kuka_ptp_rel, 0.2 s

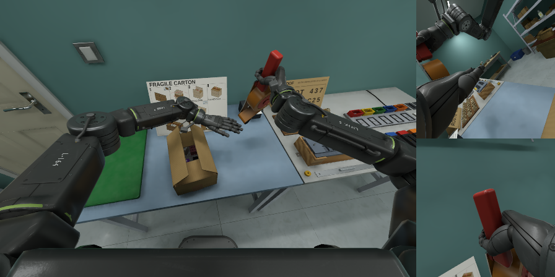R joints 61 58 -66 126 -9 -59 143, 593 -167 1279, 76 59 -28, 65 -66 39, 0, tips 13 35 101, 18 42 103, 5 38 101, -10 43 99, -23 46 90. L joints 76 18 -99 63 -24 54 85, 520 -62 1041, -12 -45 -88, 22 85 -47, 25, tips 47 -87 63, 22 -120 81, 4 -129 86, -14 -122 82, -33 -103 72. Torso joints 867. Base. Head 0 52. Camera 131 -2 1530, 61 0 -79, 0 -100 0

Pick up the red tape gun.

R: PTP_REL {A1 0.26, A2 -0.09, A3 -0.21, A4 0.05, A5 0.19, A6 -0.55, A7 0.46}
R: SET_index({index_x 0.1, index_y 0.3, index_z 1.4})
R: SET_middle({middle_x 0.2, middle_y -1.2, middle_z -0.2})
L: PTP_REL {A1 0.05, A2 -0.01, A3 -0.04, A4 0.15, A5 -0.04, A6 -0.15, A7 0.09}
L: GRIP(24.6)
